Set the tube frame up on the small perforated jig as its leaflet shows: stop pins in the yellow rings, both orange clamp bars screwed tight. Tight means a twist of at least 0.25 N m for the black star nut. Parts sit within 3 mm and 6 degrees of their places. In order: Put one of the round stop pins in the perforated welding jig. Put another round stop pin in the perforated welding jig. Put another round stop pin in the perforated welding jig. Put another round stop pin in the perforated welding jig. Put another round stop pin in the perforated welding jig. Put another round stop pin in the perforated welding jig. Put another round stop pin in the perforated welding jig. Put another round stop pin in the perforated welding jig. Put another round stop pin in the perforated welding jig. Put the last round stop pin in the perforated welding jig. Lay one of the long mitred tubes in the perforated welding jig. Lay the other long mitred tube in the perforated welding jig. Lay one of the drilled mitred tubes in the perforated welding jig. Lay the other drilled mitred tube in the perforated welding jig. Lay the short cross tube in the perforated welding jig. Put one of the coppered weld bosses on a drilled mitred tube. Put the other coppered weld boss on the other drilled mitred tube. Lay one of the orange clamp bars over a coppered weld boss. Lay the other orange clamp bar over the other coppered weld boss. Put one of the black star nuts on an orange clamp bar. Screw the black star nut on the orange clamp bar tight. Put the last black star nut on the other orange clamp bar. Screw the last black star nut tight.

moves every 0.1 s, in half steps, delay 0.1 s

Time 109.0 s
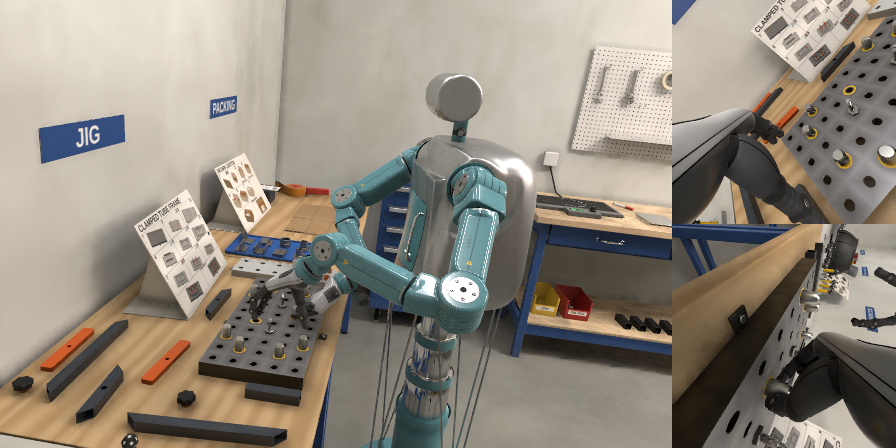C518 R489672572425558531463502407009t516530624i516563625m507545562e519609643 L483643509500600500596500472096t515512623i521394624m504394625e569604469

hold
R501500502t500507498i500494498
Rt500502500i500498500
Rt500499500i500501500
Rt500498500i501501500
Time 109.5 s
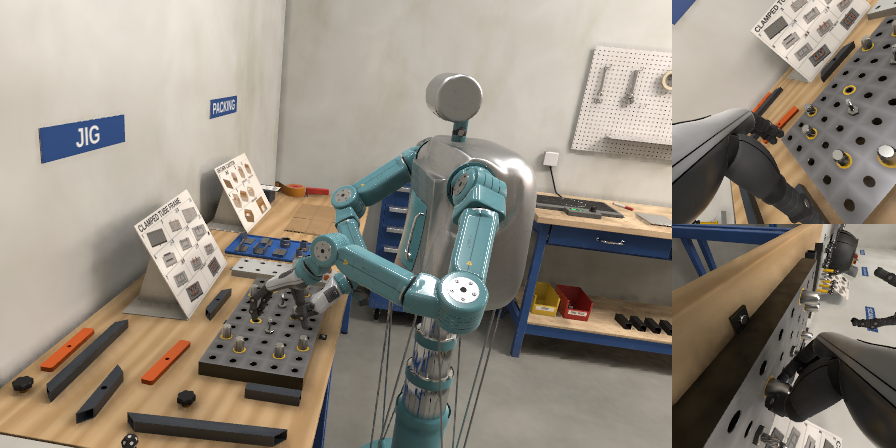C518 R489672572425558531463502407010t516530624i515564625m507545562e519609644 L483643509500600500596500472096t515512623i521394624m504394625e569604469

Rt500498500i501501500
Rt500497500i500502500
Rt500497500i500503500
hold
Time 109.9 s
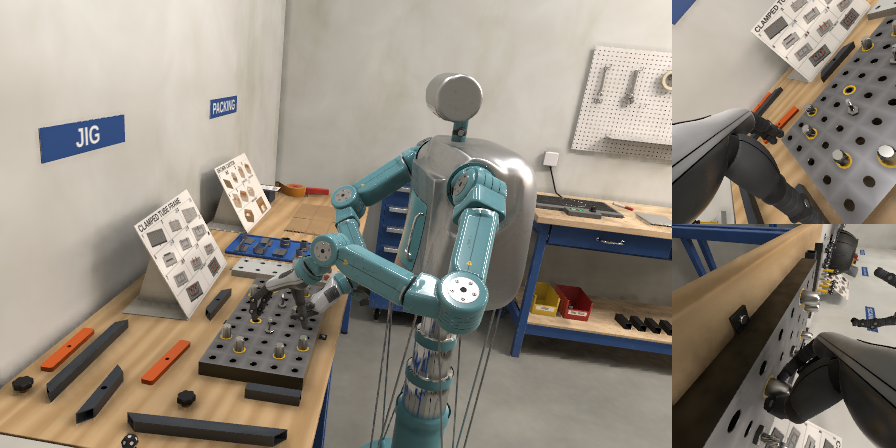C518 R489672572425558531463502407014t516527624i516567625m507545562e519609644 L483643509500600500596500472096t515512623i521394624m504394625e569604469

Rt500498500m500499505
Ri499501500m500498507
R500496500m499499509
R500478500t499499500
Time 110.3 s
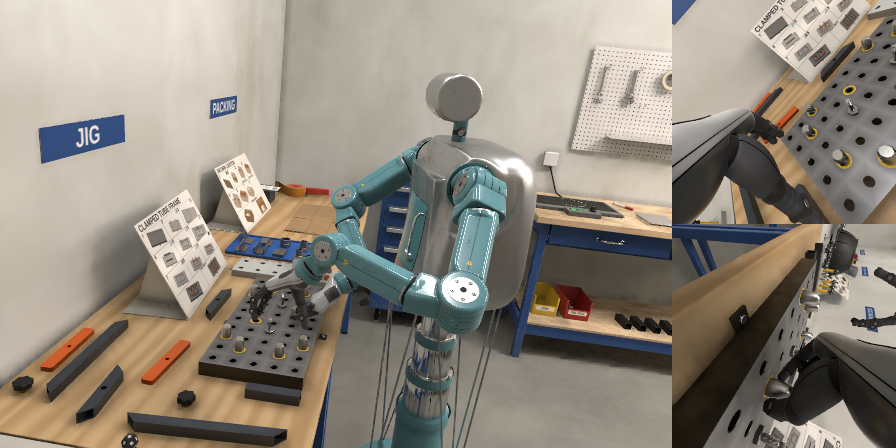C518 R489672572425558531463502407016t516524624i516569625m507543568e519609644 L483643509500600500596500472096t515512623i521394624m504394625e569604469

R500458500m500500502
R500448500m500500502
R500446500m500500502
R499454498
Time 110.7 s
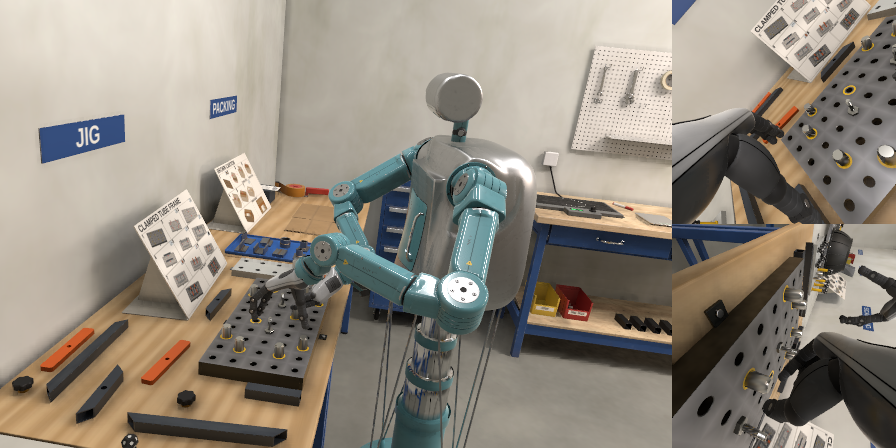C518 R489663572425559531463502407017t515524624i515569625m506543572e517606645 L483643509500600500596500472096t515512623i521394624m504394625e569604469

R497464500e487480499
R500482500
R500494500
hold
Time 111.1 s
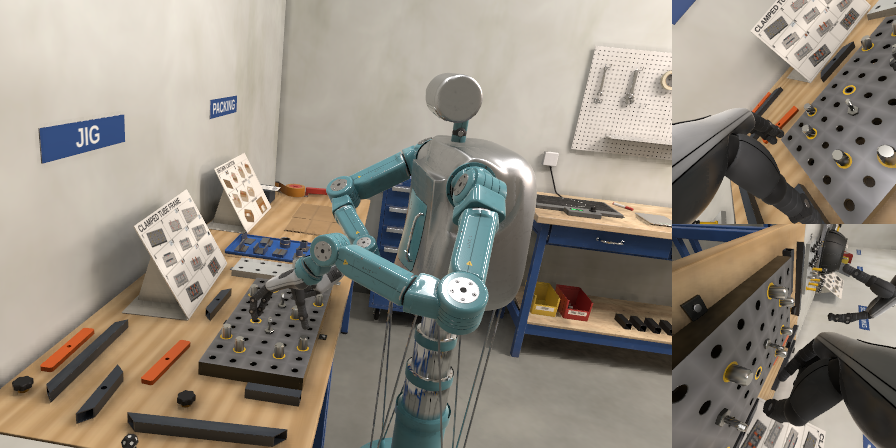C518 R489657572425558531463502407017t515524624i515569625m506543573e514602646 L483643509500600500596500472096t515512623i521394624m504394625e569604469

hold
Ri500501500
Rt500495501i500507501m500500506
Rt500484502i501515502m499507526
Rt500473500i503527500m498532545
Rt500471498i505527498m501554542
